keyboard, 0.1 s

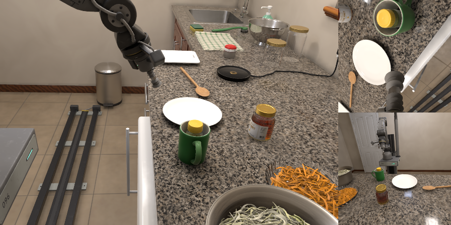R -10 305 649, 44 88 16, -59 42 -68, 40. Base. Camera 510, 3 51 86, 100 -6 0

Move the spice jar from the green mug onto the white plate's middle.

> d6 f7 s5 i1 l4
